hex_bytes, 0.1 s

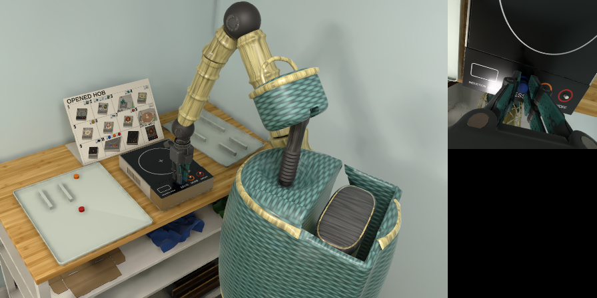R -63 1129 1417, 0 100 0, 77 0 64, 18. Base. Camera 1233, 6 57 82, 100 -10 0

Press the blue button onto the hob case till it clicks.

800800800800800800FFA800800800
